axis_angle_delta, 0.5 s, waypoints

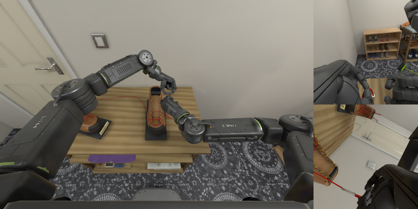R 504 -66 301, 95 -19 -26, 23 97 13, 6, tips 15 26 91, 15 53 92, 5 37 62, -8 34 55, -17 32 50. L 534 -65 306, -52 -16 -84, -36 93 4, 0, tips 15 -32 91, 16 -43 92, 6 -38 54, -8 -35 48, -18 -34 44. Base. Head 0 50. Camera 132 -1 715, 64 0 -77, 0 -100 0

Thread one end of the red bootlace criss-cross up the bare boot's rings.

right position: 0.7 0.7 -1.0; rotation: -0.85 -0.40 0.33 9.7; thumb: 0.0 0.0 0.0; index: 0.0 -0.1 0.0; middle: 0.0 0.0 -0.1; ring: 0.0 0.0 0.0; little: 0.0 0.0 0.0
left position: 0.0 0.5 0.5; rotation: 0.48 -0.63 -0.61 20.8; thumb: 0.0 -0.6 -0.3; index: 0.1 0.5 -0.3; middle: 0.0 0.0 0.0; ring: 0.0 0.1 0.0; little: 0.0 0.0 0.1
base: 0.0 0.0 0.0
head: -0.1 0.0
